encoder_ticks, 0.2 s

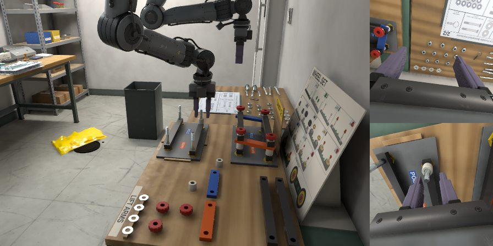R joints -12 4 -61 85 33 -73 118, 167 37 875, 0 0 -100, 100 3 0, 34. L joints -24 0 2 125 2 -101 -5, 292 262 1049, 0 0 -100, 0 100 0, 94. Torso joints 697. Base. Camera 298 -998 1267, -17 91 -38, 98 19 -1
1910,2090,1353,3016,2420,1214,3385,34,1778,2042,2074,3473,2076,893,1995,94,697,0,0,2048

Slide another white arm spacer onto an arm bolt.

1884,2145,1412,3099,2386,1193,3333,37,1778,2043,2073,3473,2076,893,1995,94,697,0,0,2048
